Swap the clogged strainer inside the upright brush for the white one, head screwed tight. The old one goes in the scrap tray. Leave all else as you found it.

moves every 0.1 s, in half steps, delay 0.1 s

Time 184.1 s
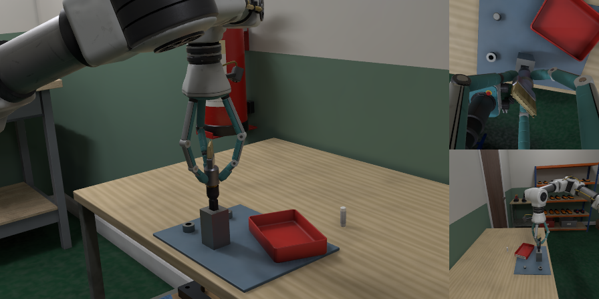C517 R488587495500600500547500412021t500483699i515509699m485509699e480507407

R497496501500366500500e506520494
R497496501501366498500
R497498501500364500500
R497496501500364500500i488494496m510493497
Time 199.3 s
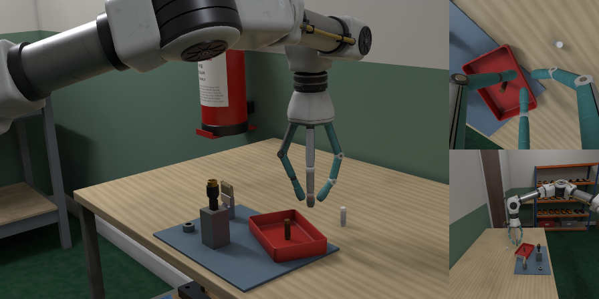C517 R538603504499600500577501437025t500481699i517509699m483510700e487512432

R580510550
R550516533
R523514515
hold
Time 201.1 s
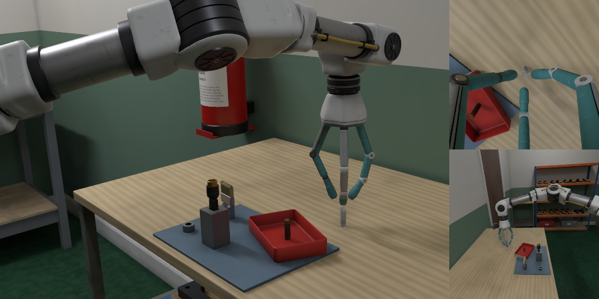C517 R550608510500600500577500437023t500482699i516509699m484509699e489518446

R497528501t500499500i499500500m501500500
R497520501t500503499i496498499m503498499e503528502
R496512499t500498502i504502502m496502502e507524504
hold
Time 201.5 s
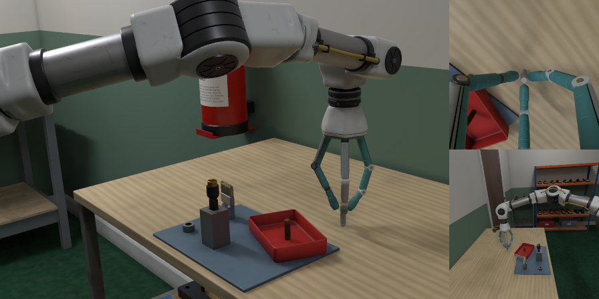C517 R550613510500600500577500437014t500485698i511506698m489506698e490521446

hold
Rt500503500i498499500m502499500
Rt500506500i496498500m505497500
Rt500506500i496498500
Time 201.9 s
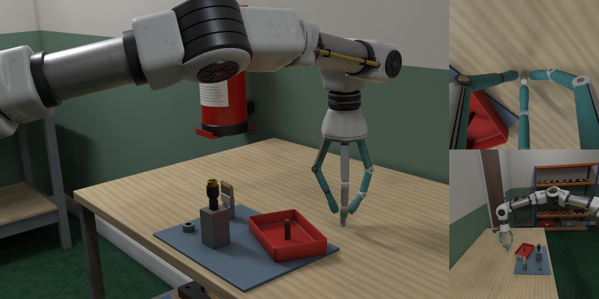C517 R550614510500600500577500437016t500485700i513507699m488507699e490522446

Rt500506500i496498500m504498500
Rt500506500i496498500m505497500
Rt500502499i498499499m502499499
Rt500505498i493495497m507495497
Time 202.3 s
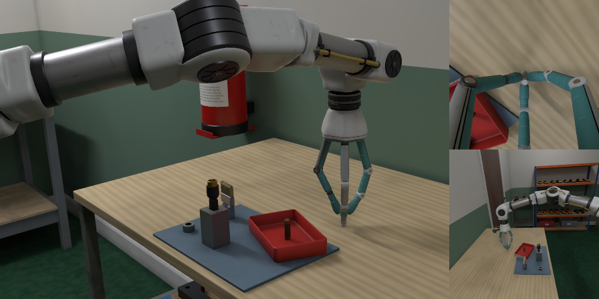C517 R550614510500600500577500437008t500491701i510506700m491505700e490522446

Rt500507496i491494495m510494495
Rt500507497i491495496m509495496
hold
hold
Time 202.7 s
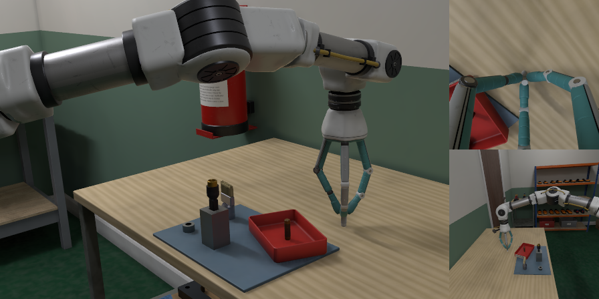C517 R550614510500600500577500437006t500491699i509506699m492505699e490522446

R496486499
R496474499
R494450498
R488428497
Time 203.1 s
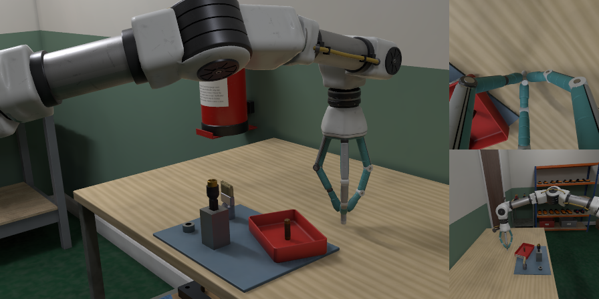C517 R550611510500600500577500437006t500491699i509506699m492505699e490520445

R471404493
R450388489
R421392482
R398406477
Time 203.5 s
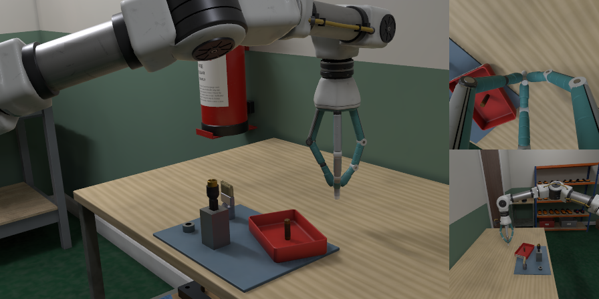C517 R544594509500600500577500437006t500491699i509506699m492505699e487510439

R380428472e479462415
R370442468
R366452468
R361454467
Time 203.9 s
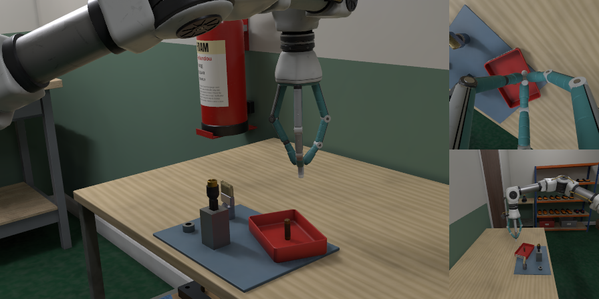C517 R523584504501600500577500437006t500491699i509506699m492505699e483504423

R361456467
R363456468e479496434
R368458469e482502440
R377464473
